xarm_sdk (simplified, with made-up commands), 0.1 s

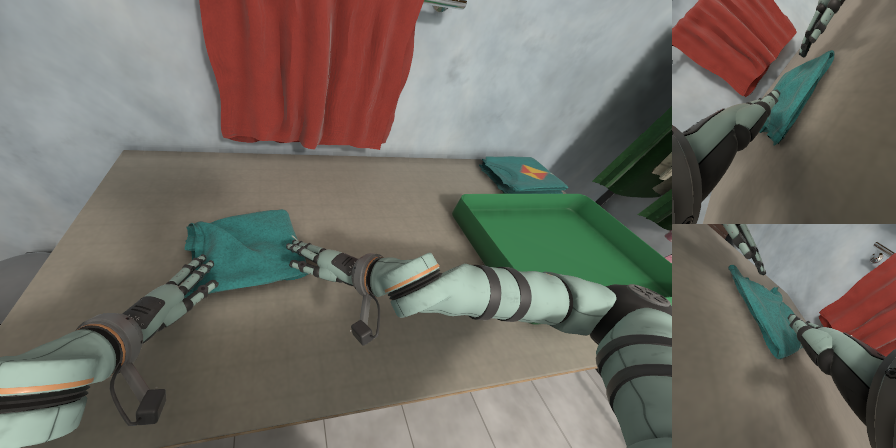R 530 -148 735, 25 14 -96, 84 46 28, 22, tips 47 87 63, 23 121 81, 4 123 92. L 520 72 737, 25 -13 -96, -84 46 -28, 25, tips 47 -87 62, 22 -121 81, 3 -129 86. Base. Head -21 24. Camera 279 -33 1161, 64 -32 -70, -33 -94 13
right.set_servo_cartesian([530.3, -147.7, 735.3, 163.6, -0.1, 118.7])
right.set_gripper_position(233)
right.move_thumb(46.6, 87.3, 62.5)
right.move_index(23.1, 120.5, 81.1)
right.move_middle(3.7, 123.4, 92.2)
left.set_servo_cartesian([520.3, 72.4, 736.9, -163.6, 0.0, -118.5])
left.set_gripper_position(262)
left.move_thumb(47.0, -87.3, 62.3)
left.move_index(22.3, -120.7, 81.4)
left.move_middle(3.5, -128.9, 85.8)
base.move(0.0, 0.0, 0.0)
head.move(-20.6, 24.2)

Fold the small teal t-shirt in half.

right.set_servo_cartesian([550.3, -148.3, 737.6, 163.6, -0.1, 118.7])
right.set_gripper_position(244)
right.move_thumb(46.7, 87.2, 62.6)
right.move_index(23.0, 120.5, 81.2)
right.move_middle(3.7, 127.9, 86.6)
left.set_servo_cartesian([519.8, 52.6, 739.2, -163.6, -0.1, -118.5])
left.set_gripper_position(261)
left.move_thumb(47.5, -86.9, 62.9)
left.move_index(22.2, -120.8, 81.3)
left.move_middle(3.5, -129.1, 85.3)
